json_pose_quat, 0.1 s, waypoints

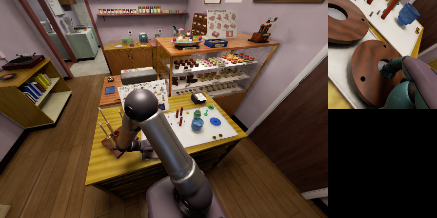R 392 129 38, 1 -5 -100, 17 -98 5, 68, tips 15 5 125, 24 88 126, 6 87 125, -10 40 66, -21 39 59. Base. Camera 20 130 774, 68 -22 -70, -30 -95 0
{"arm": {"position": [0.392, 0.129, 0.038], "rotation": [0.024, 0.996, 0.086, 0.003], "gripper": 0.068, "thumb": [0.015, 0.005, 0.125], "index": [0.024, 0.088, 0.126], "middle": [0.006, 0.087, 0.125], "ring": [-0.010, 0.040, 0.066], "little": [-0.021, 0.039, 0.059]}, "base": [0.000, 0.000, 0.000]}

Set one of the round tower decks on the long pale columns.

{"arm": {"gripper": 0.061, "thumb": [0.015, 0.007, 0.125], "index": [0.024, 0.086, 0.126], "middle": [0.006, 0.082, 0.125], "little": [-0.022, 0.039, 0.060]}}
